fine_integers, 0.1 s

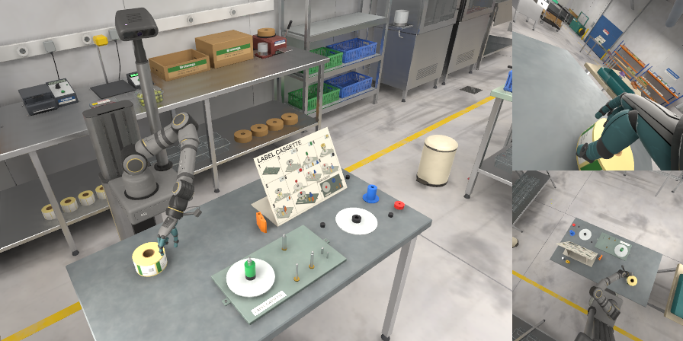R 470 -58 91, 14 -14 -98, 29 -94 17, 34, tips 13 7 105, 13 70 106, 5 37 62. Base. Camera 1472 -340 1062, -69 47 -55, 58 81 -4
46977,-5814,9135,29439,4603,1768,3357,1281,730,10477,1310,7031,10576,517,3662,6219,0,0,0

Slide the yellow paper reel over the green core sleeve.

42299,-7554,8160,28380,1596,547,3594,1281,630,10477,1310,7232,10576,517,3654,6331,-2,-8,1
